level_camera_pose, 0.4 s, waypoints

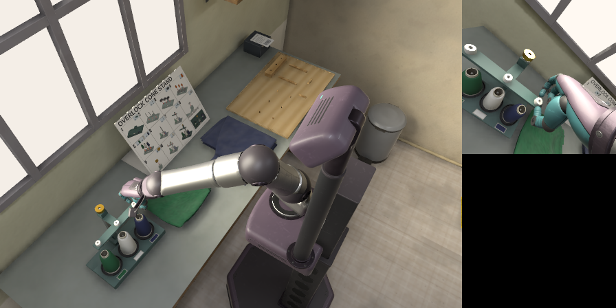R -323 1142 653, -5 100 2, -88 -5 47, 13, tips 16 27 107, 18 65 108, 6 45 63, -10 43 56, -22 42 51. Base. Camera 1363, 1 79 61, 100 -1 0
R419786413495600502412495547013t500500500i500500500m500500500r500500500l500500500 B500500500

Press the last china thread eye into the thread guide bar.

R426774413495600503412494547029t500490500i499512500m500499510r500498504l501497506
